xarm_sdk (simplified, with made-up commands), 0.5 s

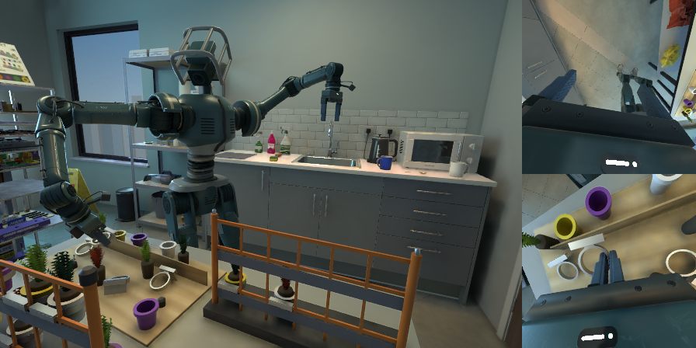R 172 -483 87, -17 48 -86, 97 21 -7, 5. L 419 405 485, 0 0 -100, 0 -100 0, 110. Base. Camera 1038 -670 482, -68 70 -22, 71 70 3
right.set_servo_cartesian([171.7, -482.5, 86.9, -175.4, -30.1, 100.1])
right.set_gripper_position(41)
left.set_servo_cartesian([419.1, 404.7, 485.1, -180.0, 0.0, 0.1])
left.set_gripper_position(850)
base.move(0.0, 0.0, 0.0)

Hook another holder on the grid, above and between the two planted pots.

right.set_servo_cartesian([253.2, -425.7, 148.6, -165.8, -15.7, 64.2])
right.set_gripper_position(0)
left.set_servo_cartesian([419.2, 404.8, 485.3, -180.0, 0.0, 0.1])
base.move(0.0, 0.1, 0.0)
